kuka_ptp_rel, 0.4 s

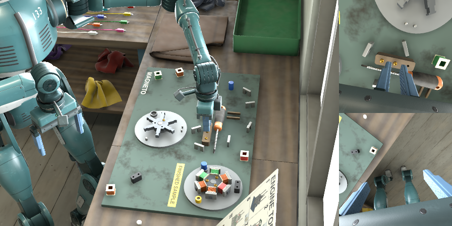R joints 101 31 -92 108 -80 90 -103, 408 -84 256, 0 0 -100, 0 -100 0, 110. L joints 83 58 -105 84 88 -69 -114, 487 375 62, 1 1 -100, -63 78 0, 19. Torso joints 391. Base. Camera 1441 -524 1301, -58 46 -67, 65 76 -5

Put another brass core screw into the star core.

L: PTP_REL {A1 -1.11, A2 -0.49, A3 -0.08, A4 -0.81, A5 -0.27, A6 1.07, A7 -0.15}
